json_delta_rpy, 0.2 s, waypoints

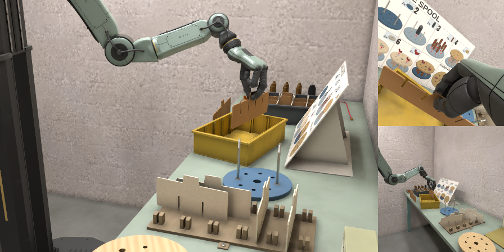R 733 -10 192, 2 -9 -100, 85 -52 6, 0, tips 19 45 148, 31 63 150, 8 63 150, -13 51 68. Base. Camera 568 -1422 541, -4 95 -31, 100 4 0

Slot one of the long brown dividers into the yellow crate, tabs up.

{"arm": {"position": {"x": -2.7, "y": -4.4, "z": -3.1}, "rotation": {"roll": -1.0, "pitch": -0.5, "yaw": -1.5}, "thumb": {"thumb_x": 0.8, "thumb_y": 6.9, "thumb_z": -2.4}, "index": {"index_x": -0.5, "index_y": -2.7, "index_z": -1.4}, "middle": {"middle_x": -0.3, "middle_y": -3.0, "middle_z": -1.3}, "ring": {"ring_x": 0.0, "ring_y": 0.0, "ring_z": -0.1}}}
